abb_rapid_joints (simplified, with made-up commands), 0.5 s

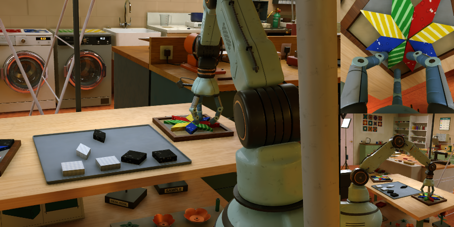R joints 77 40 86 11 52 45, 106 -555 900, 0 1 -100, -63 -78 0, 47, tips 0 -32 147, 27 16 147, -27 16 147. Torso joints 244. Base. Camera 82 788 1314, 10 -95 -29, -99 -11 4
MoveAbsJ [77.2,40.2,86.3,11.4,52.3,45.0], v10, fine, tool0;
g_MoveTo 46.6;
Set_thumb [0.0,-31.8,146.9];
Set_index [27.1,15.8,146.6];
Set_middle [-26.6,15.7,146.9];
Set_torso [243.7];
Set_base [0.0,0.0,0.0];

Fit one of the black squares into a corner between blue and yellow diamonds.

MoveAbsJ [69.1,27.8,101.9,11.8,47.8,57.8], v300, fine, tool0;
g_MoveTo 63.3;
Set_thumb [0.0,-40.2,146.8];
Set_index [34.2,19.7,146.5];
Set_middle [-34.6,19.7,146.7];
Set_base [0.1,0.2,0.0];
